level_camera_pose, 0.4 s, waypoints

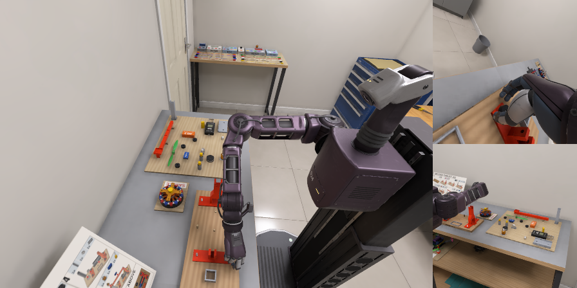R 85 720 248, -16 99 -5, 31 0 -95, 29, tips 12 18 105, 20 59 105, 5 60 105, -8 33 55, -18 32 50. Base. Camera 1614, 3 66 75, 100 -4 0
R521680312484599495531500405029t500500500i500500500m500500500r500500500l500500500 B500500500

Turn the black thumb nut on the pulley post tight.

R515680315484599495531500405027t500502499
